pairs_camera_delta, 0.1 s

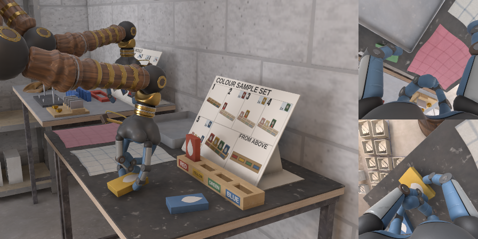R -142 163 1124, -24 97 7, 79 15 60, 0, tips 0 20 147, 31 -1 178, 0 -23 110, -44 2 184. L -217 -93 1714, 0 97 26, 29 25 -92, 94, tips 0 139 161, 67 0 179, 0 26 113, -67 0 179. Base. Camera 487, -1 -97 -26

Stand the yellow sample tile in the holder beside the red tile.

R: position x=+23 y=-23 z=+3 rotation rx=+6.0 ry=+3.1 rz=-9.6 thumb thumb_x=+0 thumb_y=+11 thumb_z=-14 index index_x=-7 index_y=+3 index_z=-2 middle middle_x=+0 middle_y=-3 middle_z=+1 ring ring_x=+9 ring_y=-1 ring_z=-2 | L: position x=-1 y=+0 z=+0 rotation rx=+0.0 ry=+0.0 rz=-0.1 grip=+1 thumb thumb_x=+0 thumb_y=-1 thumb_z=+1 index index_x=+1 index_y=+0 index_z=+0 middle middle_x=+0 middle_y=+0 middle_z=+1 ring ring_x=+0 ring_y=+0 ring_z=+0 | base forward=+0 left=+0 turn_left=+0.0
